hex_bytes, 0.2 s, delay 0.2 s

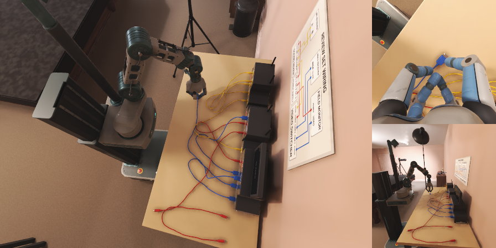R -33 1001 592, -1 100 -7, 98 0 -19, 13, tips 0 -16 157, 47 0 157, 0 16 158, 7 0 143. Base. Camera 1064, -9 92 38, 100 10 0

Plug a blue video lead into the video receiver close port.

8108088947F37E47C8EBE800800800800800800800800800800800800800800800
